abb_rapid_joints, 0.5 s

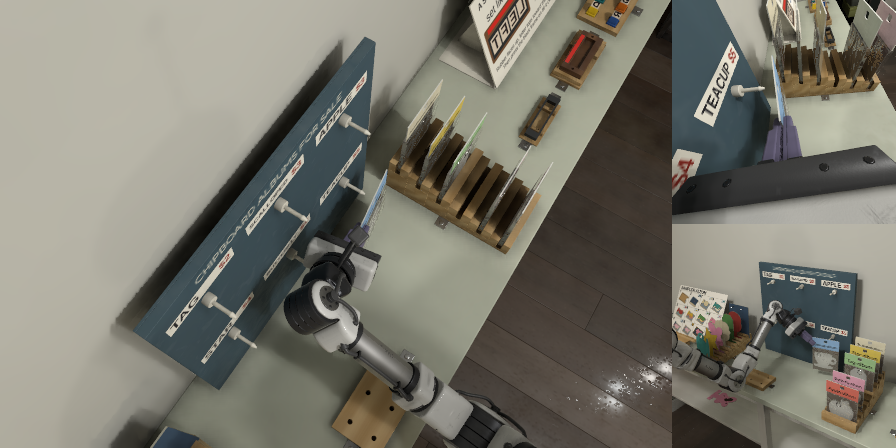R joints 3 36 -12 92 -48 -106 -125, 840 -119 171, 26 -77 -58, -94 -33 1, 1. Torso joints 685. Base. Camera 606 187 1162, 26 -27 -93, -73 -68 0
MoveAbsJ [3.2,35.6,-12.2,92.1,-48.3,-105.7,-125.1], vmax, fine, tool0;
g_MoveTo 1.2;
Set_torso [685.4];
Set_base [0.0,0.0,0.0];

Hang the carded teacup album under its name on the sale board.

MoveAbsJ [3.1,36.6,-12.2,90.7,-47.9,-105.2,-124.6], vmax, fine, tool0;
g_MoveTo 0.3;
